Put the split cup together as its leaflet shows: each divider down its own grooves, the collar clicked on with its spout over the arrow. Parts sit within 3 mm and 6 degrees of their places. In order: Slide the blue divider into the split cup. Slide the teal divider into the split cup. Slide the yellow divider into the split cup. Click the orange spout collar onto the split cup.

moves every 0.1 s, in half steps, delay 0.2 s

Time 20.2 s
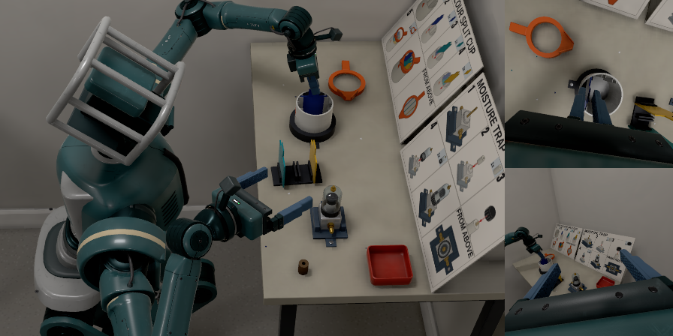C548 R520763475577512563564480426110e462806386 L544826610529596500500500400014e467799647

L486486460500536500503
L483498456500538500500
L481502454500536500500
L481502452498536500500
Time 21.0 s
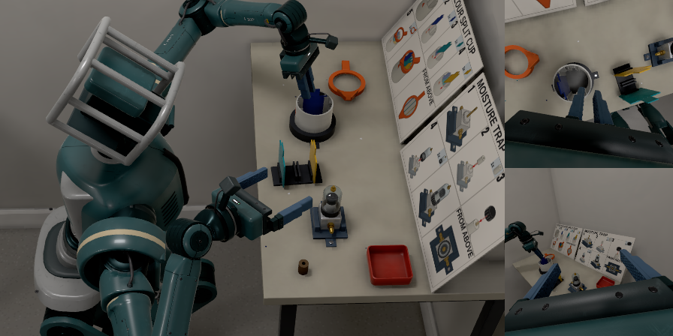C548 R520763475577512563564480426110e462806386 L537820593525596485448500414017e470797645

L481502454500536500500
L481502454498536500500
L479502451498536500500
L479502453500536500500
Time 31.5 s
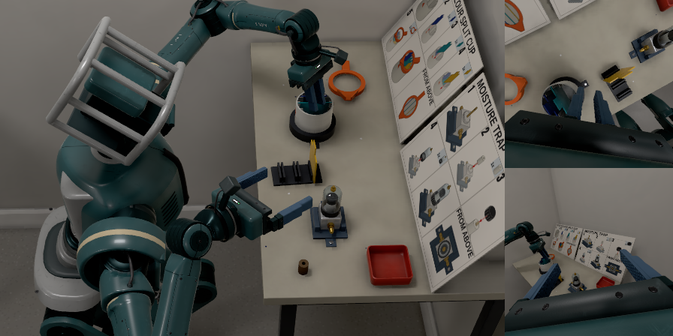C548 R520763475577512563564480426110e461806386 L543820583522596480431501428020e478795640

L496502461500536500500
L496502461500536500500
L496500459500536500503
L496502459500536500500
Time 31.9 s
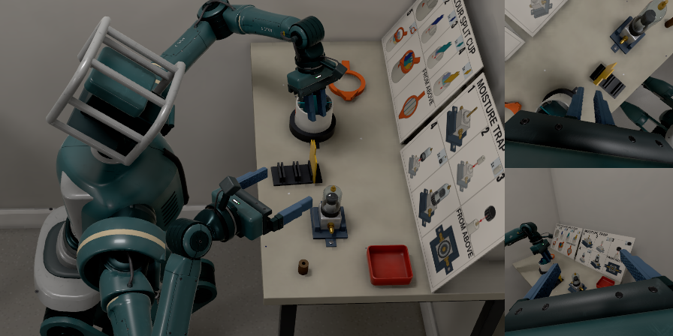C548 R520763475577512563564480426110e462806386 L542820574515596475414500450020e483795637

L496502461498536500500
L496502463498536502500
L497500468500530500500
L499500476500522500500
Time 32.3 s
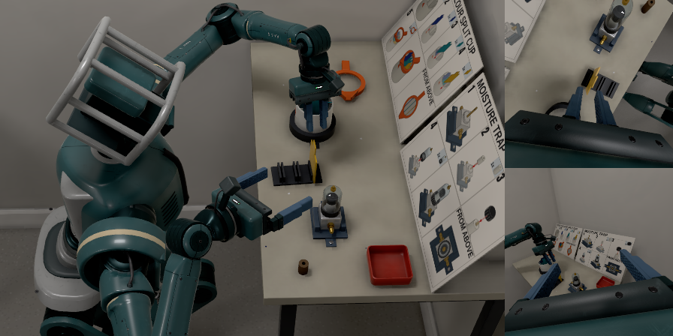C548 R520763475577512563564480426110e462806386 L541820566507595471403500475023e489795632

L498500486500514500500
L499502494500506500500
L500502498500502500500
hold
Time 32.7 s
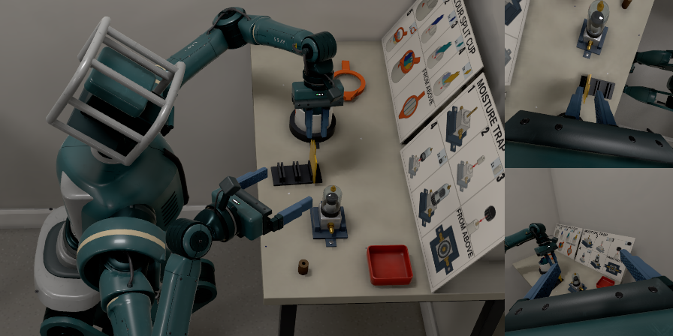C548 R520763475577512563564480426110e462806386 L540821561503596471400500490023e491795630

L500500500
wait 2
L500514500
L500530500500500500497
L500540502
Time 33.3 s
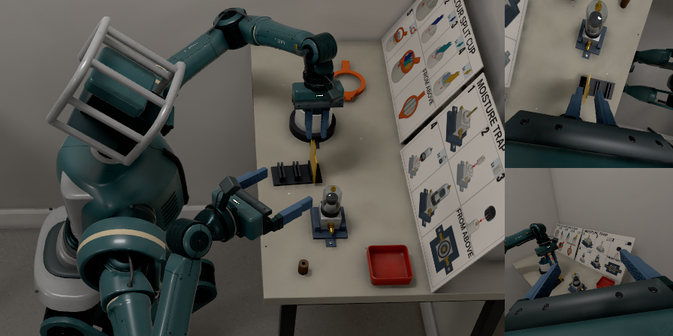C548 R520763475577512563564480426110e461806386 L540821561503596471400500491023e491796630

L500540502
L500534502e495508506
L500528500
L500516500
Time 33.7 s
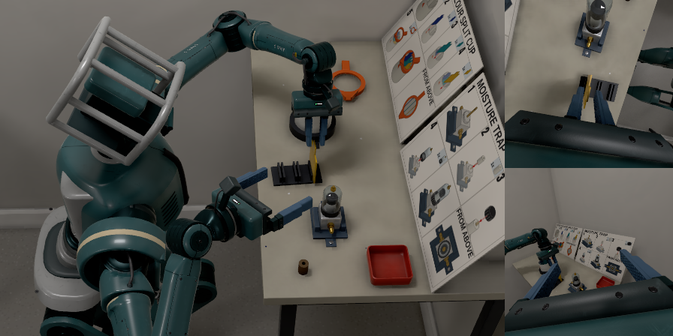C548 R520763475577512563564480426110e462806386 L540829561502596471400500491020e490799631

L500506500500500500497
hold
hold
hold
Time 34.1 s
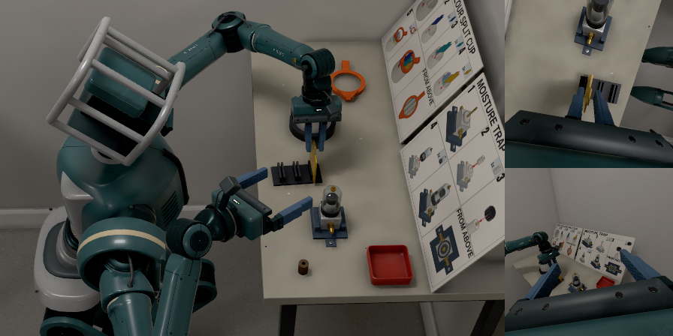C548 R520763475577512563564480426110e462806386 L540832561503596471400500491017e490800632

hold
L500500500500500500483
hold
hold
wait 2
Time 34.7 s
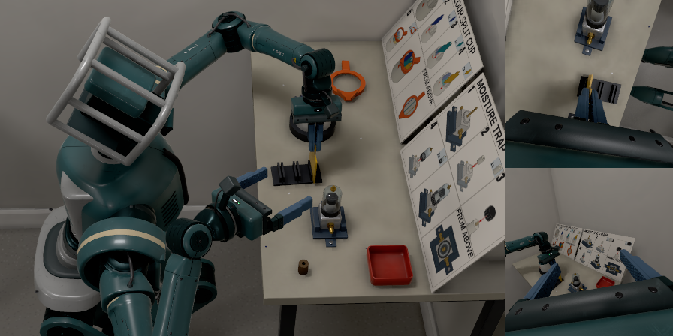C548 R520763475577512563564480426110e462806386 L540832561503596471400500491003e490800632

hold
L500486500
L500462500
L500434500
L500412500
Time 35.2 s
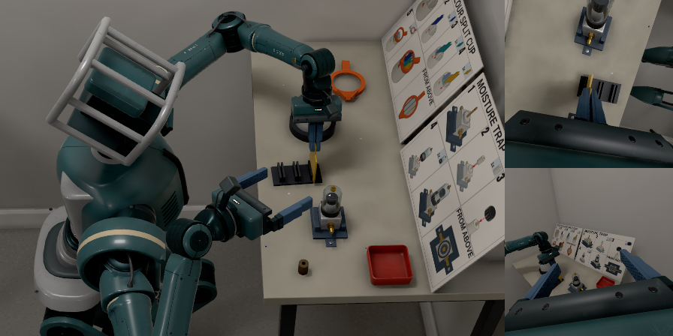C548 R520763475577512563564480426110e462806386 L540830561503596471400500491002e490798631

L500400502500498500500
L500396504500494500500
L501420512500484500500
L504460523500472500500
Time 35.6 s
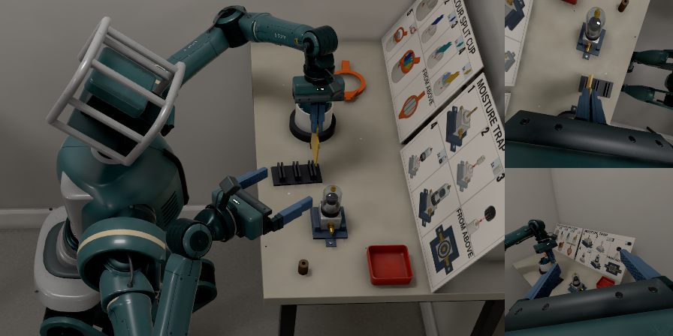C548 R520763475577512563564480426110e462806386 L540811562503596471401500489002e492789627

L505490531500464500500e478490520
L505502533500462500500e475494524
L503500530500464500500
L505500531500464500500
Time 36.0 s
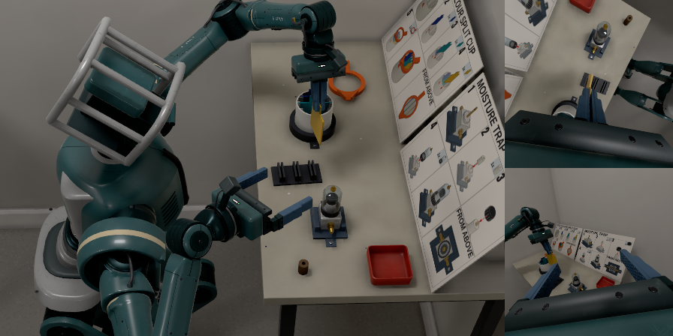C548 R520763475577512563564480426110e461806386 L541803567509596472405500468002e488786630

L505500533500464500500
L503500532502464500500
L503500532502462500500
L503502532500462500500
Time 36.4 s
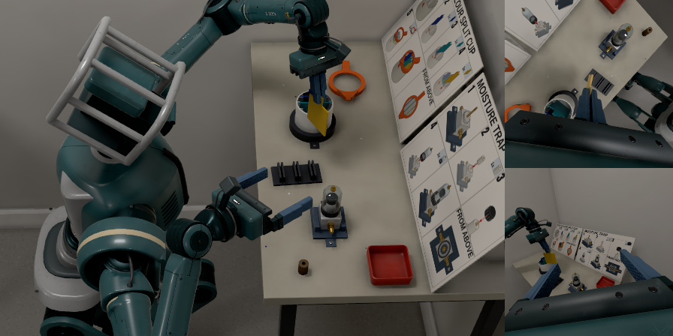C548 R520763475577512563564480426110e461806386 L542803574517595475418500443002e484786633

L505502533500464500500
L505500533500464500500
L503498532500464500500
L503500532500464500500
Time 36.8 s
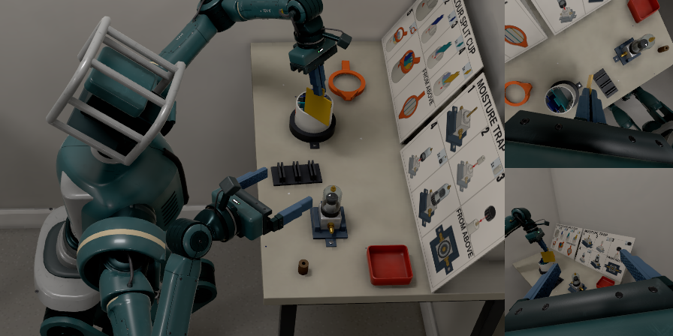C548 R520763475577512563564480426110e461806386 L543803581523595481437500423002e481787636

L503500532502462500500
L503500532502462502500
L503500532500464500500
L503500532500464500500
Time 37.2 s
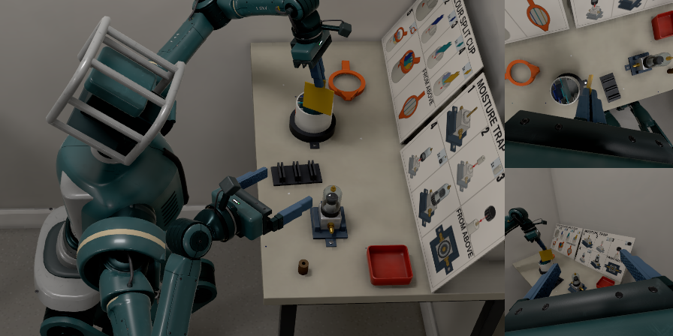C548 R520763475577512563564480426110e461806386 L543803588527596489461500408002e478786638

L502500534500464500500
L503500532500462500500e487492505
L501512528500468500500
L500530518500480500500
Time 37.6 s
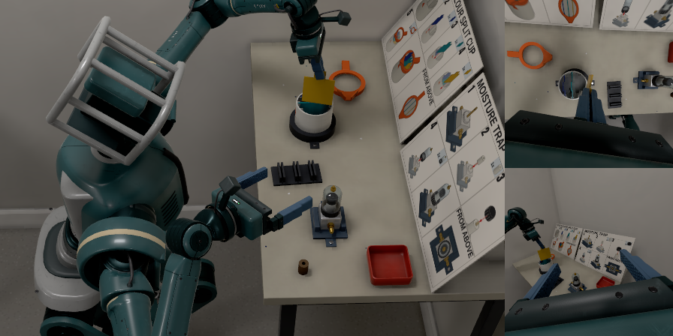C548 R520763475577512563564480426110e461806386 L544803595529596496488500401002e476786639

L501538510502490500500
L500524504
L500510498500500500500
hold
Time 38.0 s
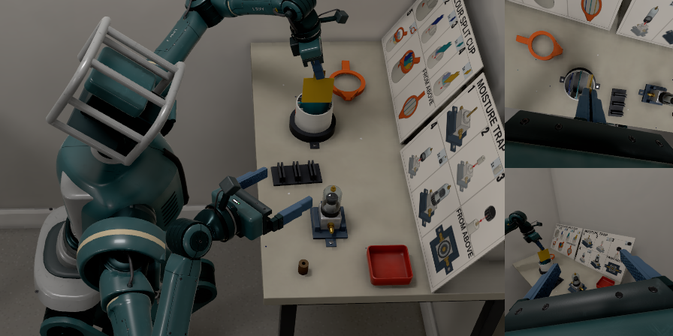C548 R520763475577512563564480426110e462806386 L544809599530596501502500400002e474788641

L500502500
hold
hold
hold
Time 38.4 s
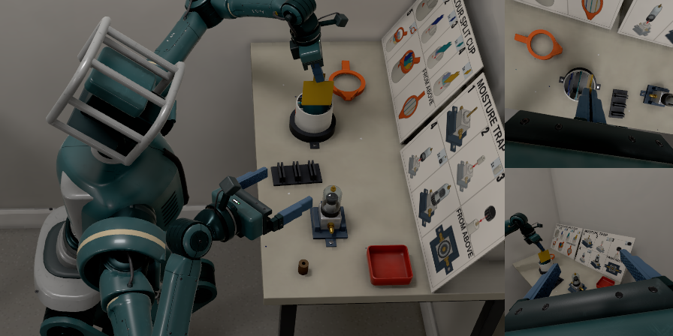C548 R520763475577512563564480426110e462806386 L544809599530596501501500400002e474788641

L500508502500498500500
L498518502
L498522500
L500524498
L500534498
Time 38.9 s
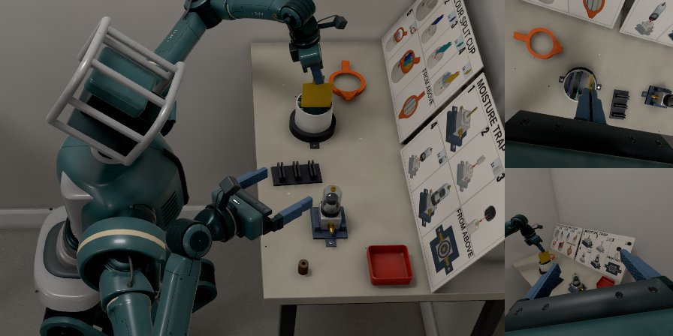C548 R520763475577512563564480426110e462806386 L544812599530595501502500400002e473790642

L500546500
L500560500
L500570500
L500560502
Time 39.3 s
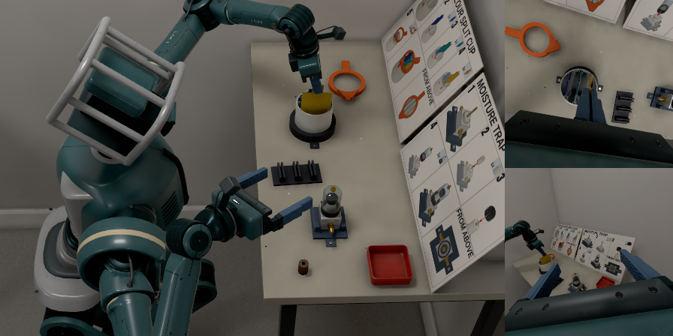C548 R520763475577512563564480426110e462806386 L544822599530595501502500400002e472794643

L500542500
L500522500
L500512500500498500512
hold
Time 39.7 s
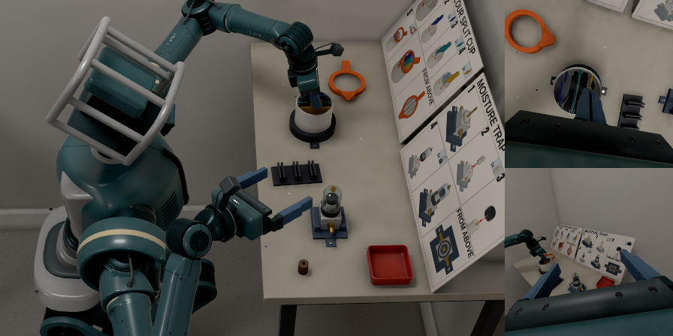C548 R520763475577512563564480426110e462806386 L544832599530596501502500400002e471797645

hold
hold
hold
hold
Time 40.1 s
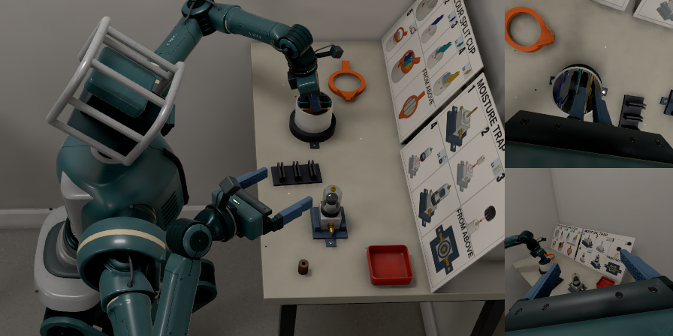C548 R520763475577512563564480426110e462806386 L544833599530596501503500400014e471797645

L500478500
L502454502500500500507
L507442511500492500500e505472492
L514446524500482500514e507472491
L518466536500472500500
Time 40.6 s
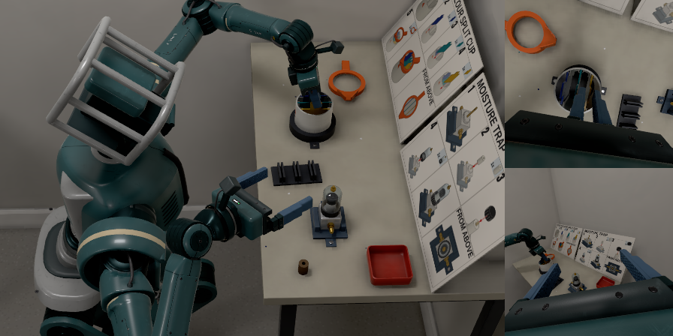C548 R520763475577512563564480426110e462806386 L544826599530595501504500400021e472794644

L521490545502468500513
L523502545502466500500
L523504545502464498513
L523504547500464498500
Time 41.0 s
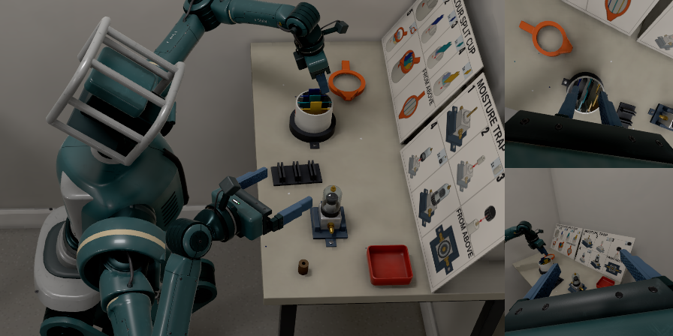C548 R520763475577512563564480426110e462806386 L548820607529596508525500403043e473792642

L523504547500466500513
L523502545502466500500
L523502545502466498513
L521504547502466498500
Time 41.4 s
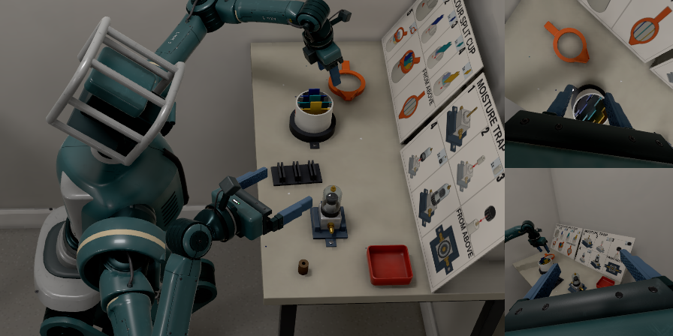C548 R520763475577512563564480426110e462806386 L554821617526595515549500413064e476792641

L521504547500466500513
L523502545500464500500
L523502545502464498513
L521502545502466498500
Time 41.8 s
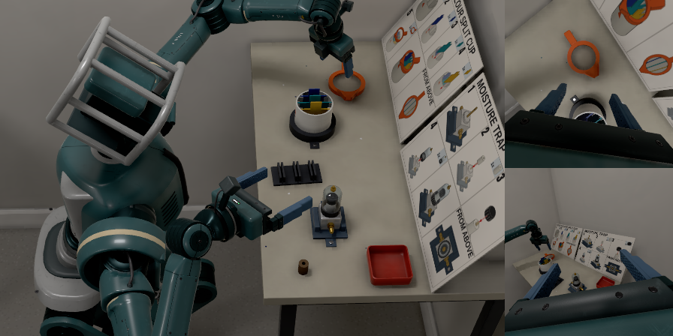C548 R520763475577512563564480426110e462806386 L559822628521595522570500429086e479791639

L521506545500466500513
L523520545502466500500
L523540545502468498504
L518568536502478498500
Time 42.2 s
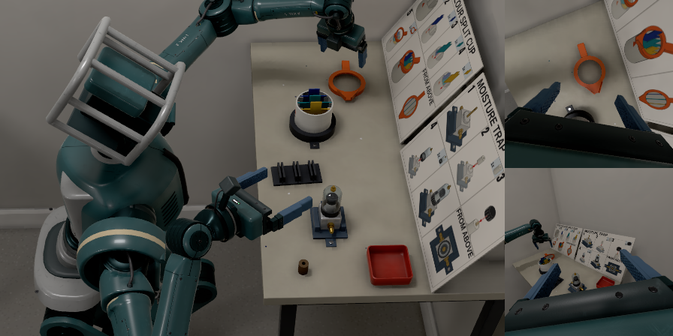C548 R520763475577512563564480426110e462806386 L564823637515595527587500450108e485791635

L511584525500488500500
L506580517500494500500
L505564509
L502538502
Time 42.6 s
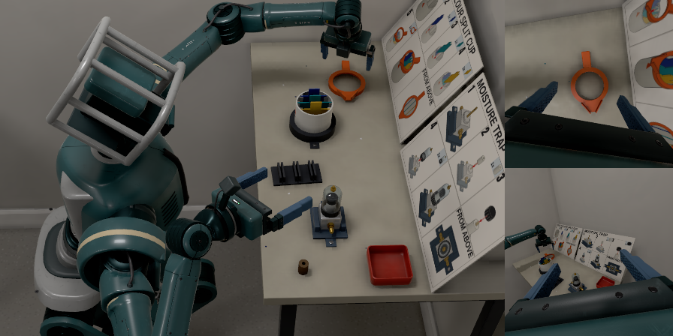C548 R520763475577512563564480426110e462806386 L567838644511595529593501463110e487798634

L500516502
L500504500
hold
hold
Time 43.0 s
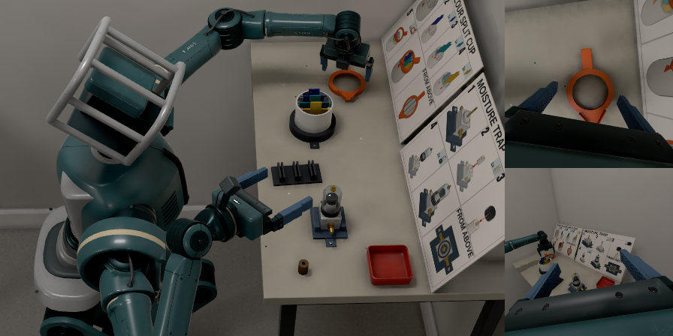C548 R520763475577512563564480426110e462806386 L568845645511595530593500464110e486800635

L500500500
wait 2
L506516501500502500500
L512532501500506498500
L510538501e500508500
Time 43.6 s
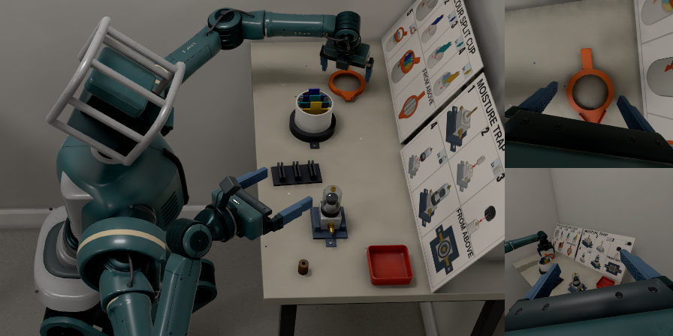C548 R520763475577512563564480426110e462806386 L568847645512595529593500463110e487800635

L502532500500502500500
L500518498
hold
L500500500
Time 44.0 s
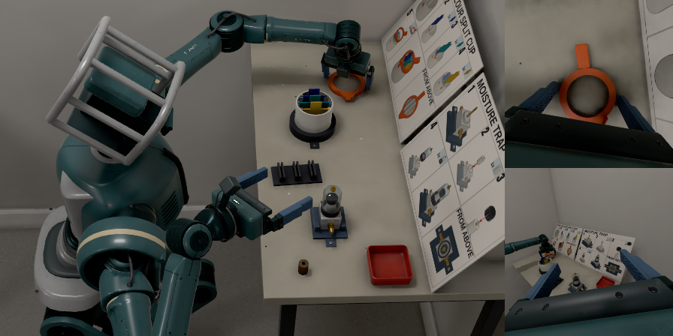C548 R520763475577512563564480426110e461806386 L569853645512595529592500461110e487802635

hold
L500500502500500500460
L500500500500500500460
L500500500500500500460
L500500500500500500460
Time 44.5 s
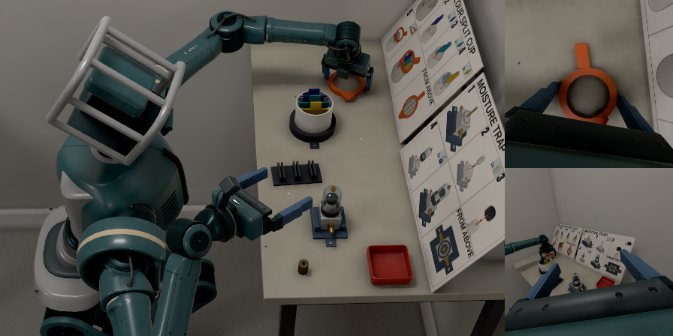C548 R520763475577512563564480426110e461806386 L569853645513595529592500461101e487802635

L500496500500500500490
L500474500500502500490
L502450498500506500490
L502434498500518500500
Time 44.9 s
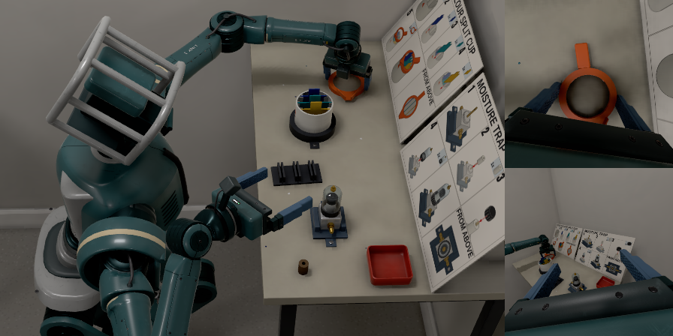C548 R520763475577512563564480426110e461806386 L569851645513595529592500460100e487801635

L502428498500530500500
L502426498500536500500
L500426496500536500500
L499432492500536500500
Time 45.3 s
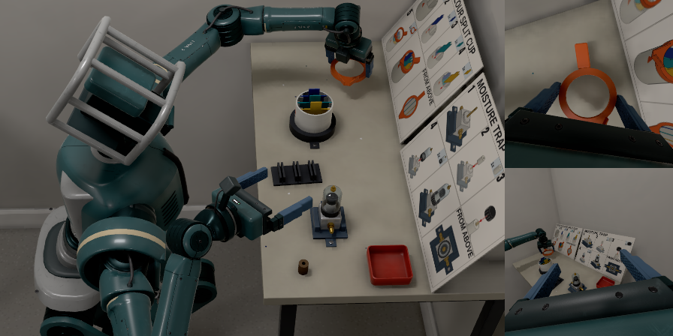C548 R520763475577512563564480426110e461806386 L570836645518595526582500443100e485796635

L494444485500536500500
L488456477500538500500
L483468470498538500500
L478480463498536500500
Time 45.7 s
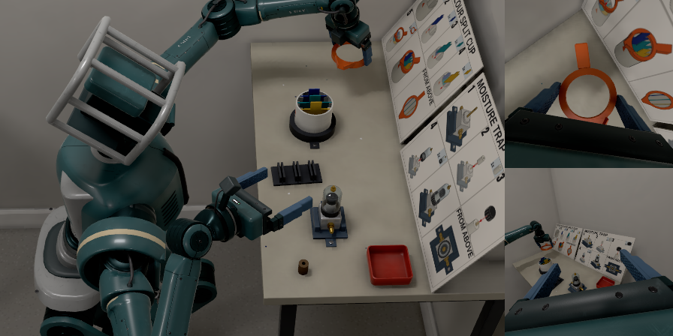C548 R520763475577512563564480426110e461806386 L568823642525595521563500423100e482792637

L474490457500536500500
L471498451500538500500
L469500448500538500500
L469500450500536502500
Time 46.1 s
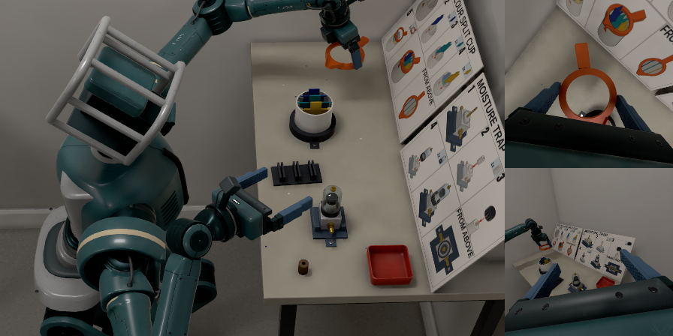C548 R520763475577512563564480426110e461806386 L563820632530595513539500408100e477793641

L469500450498536502500
L467502448498536500500e479500512
L467500450498536500500
L467498450500538500500
